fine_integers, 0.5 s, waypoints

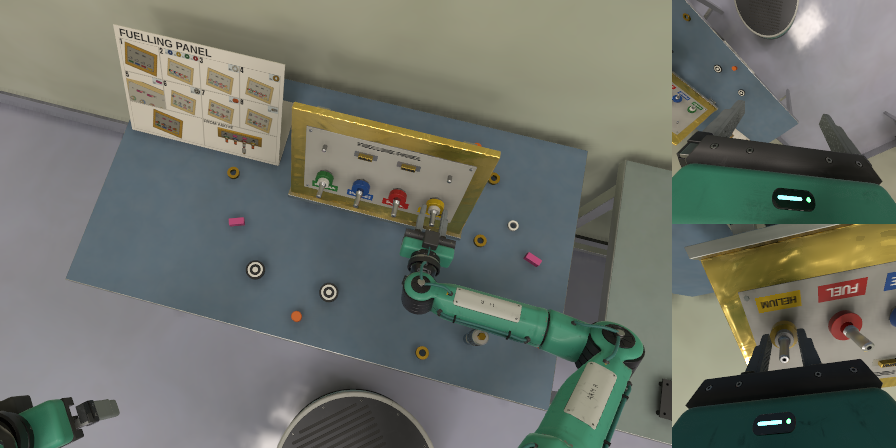R 579 -446 176, 73 -61 -31, 64 77 0, 38. L 442 238 634, 0 0 -100, 0 100 0, 110. Base. Camera 371 -102 1324, 24 -11 -97, -42 -91 0
57886,-44567,17609,6525,17974,-4771,3789,44161,23761,63360,21,-31387,10,11000,0,0,0

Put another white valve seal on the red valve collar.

51298,-42139,18523,7117,19322,-4391,4089,44104,23793,63377,22,-31399,13,11000,-6,-1,0
